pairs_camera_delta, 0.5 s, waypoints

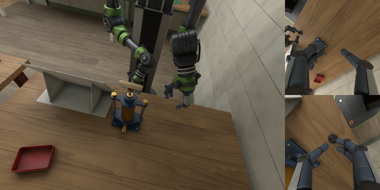R -45 -12 873, -14 60 79, 65 -55 53, 19, tips 0 -19 145, 12 17 147, -12 18 147. L 133 24 578, -15 60 79, 48 74 -47, 43, tips 0 30 146, 12 -30 147, -12 -29 147. Base. Camera 742, 14 -60 -79

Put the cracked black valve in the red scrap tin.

R: position x=-5 y=+19 z=+25 rotation rx=+0.0 ry=+0.0 rz=-0.1 grip=+1 thumb thumb_x=+0 thumb_y=+0 thumb_z=+0 index index_x=+0 index_y=+0 index_z=+0 middle middle_x=+0 middle_y=+0 middle_z=+0 | L: position x=+0 y=+0 z=+1 rotation rx=+0.1 ry=+0.2 rz=+0.5 grip=+1 thumb thumb_x=+0 thumb_y=+0 thumb_z=+0 index index_x=+0 index_y=+0 index_z=+0 middle middle_x=+0 middle_y=-1 middle_z=+0 | base forward=+0 left=+0 turn_left=+0.0
